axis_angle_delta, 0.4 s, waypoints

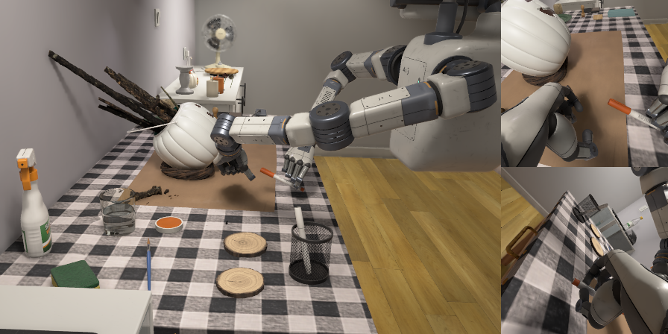R 329 -130 31, 30 21 -93, 20 94 28, 0, tips 18 37 106, 19 57 108, 6 45 63, -10 42 56, -22 42 51. L 466 -126 71, -46 -17 -87, -38 92 3, 19, tips 17 -23 106, 17 -71 108, 6 -44 74, -10 -40 67, -21 -39 60. Camera 539 1021 507, -7 -94 -33, -100 6 3

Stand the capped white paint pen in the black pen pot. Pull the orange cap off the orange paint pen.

right position: 0.1 0.2 0.5; rotation: 0.75 -0.49 -0.45 7.5; gripper: 0.1; thumb: 0.3 2.4 -1.5; index: 0.7 -2.6 -2.5; middle: 0.0 0.0 0.0; ring: 0.0 0.0 0.0; little: 0.0 0.0 0.0
left position: -0.2 0.0 0.6; rotation: 0.12 0.71 0.70 12.7; gripper: 1.7; thumb: 0.0 -0.1 0.0; index: 0.0 0.4 0.0; middle: 0.0 0.0 0.0; ring: 0.0 0.0 0.1; little: 0.0 0.0 0.0
